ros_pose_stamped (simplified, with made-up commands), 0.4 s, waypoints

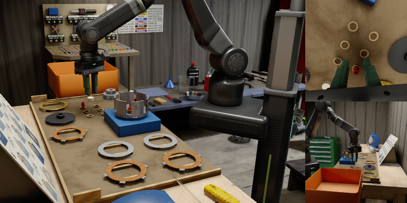R 489 341 975, -1 0 -100, 16 99 0, 27. Base. Camera -251 1359 1357, 41 -86 -32, -90 -43 2
pose: {position: {x: 0.4893, y: 0.3412, z: 0.9749}, orientation: {x: -0.079, y: -0.997, z: 0.000, w: 0.007}}
gripper: {position: 0.0266}
base: {forward: 0.0000, left: 0.0000, turn_left: 0.000}

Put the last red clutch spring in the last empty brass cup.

pose: {position: {x: 0.5394, y: 0.3292, z: 0.9473}, orientation: {x: -0.078, y: -0.997, z: 0.000, w: -0.003}}
